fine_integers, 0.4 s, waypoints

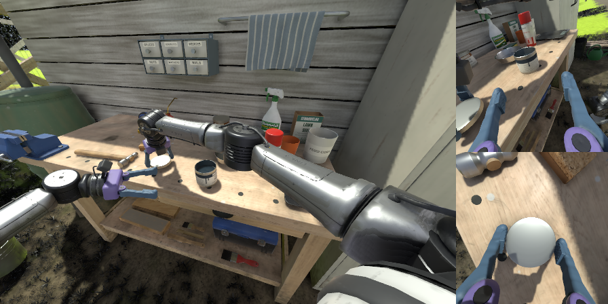R 730 -49 33, 38 6 -92, 16 -99 0, 85. L 553 -10 68, -13 -96 -26, -99 14 0, 100. Camera 118 -44 417, 73 -41 -54, -49 -87 0
73013,-4859,3339,-30418,-2424,-6127,8459,55295,-1019,6842,12810,-14701,9846,10000

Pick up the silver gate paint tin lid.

66886,-9467,9282,-29389,-4964,-6844,6360,55277,-1430,6816,12770,-14728,9820,10000
